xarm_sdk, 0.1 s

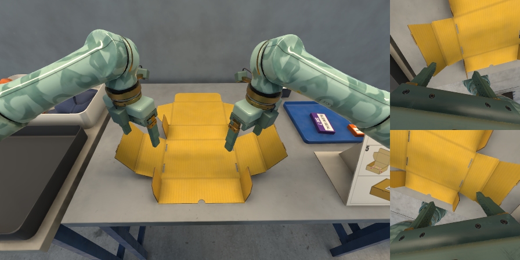R 459 -130 165, -1 9 -100, 57 -82 -8, 98. L 464 143 170, -1 -3 -100, -47 -88 3, 87. Base. Head 0 46. Camera 147 0 517, 70 0 -72, 0 -100 0
right.set_servo_cartesian([459.3, -130.4, 165.0, -175.5, -2.7, 34.9])
right.set_gripper_position(758)
left.set_servo_cartesian([464.4, 142.7, 169.6, 178.3, -0.2, -28.3])
left.set_gripper_position(673)
base.move(0.0, 0.0, 0.0)
head.move(-0.1, 45.8)

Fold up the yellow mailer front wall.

right.set_servo_cartesian([437.1, -97.6, 157.5, -174.7, -4.0, 52.3])
right.set_gripper_position(796)
left.set_servo_cartesian([445.0, 134.7, 164.1, 178.3, -0.2, -44.3])
left.set_gripper_position(704)
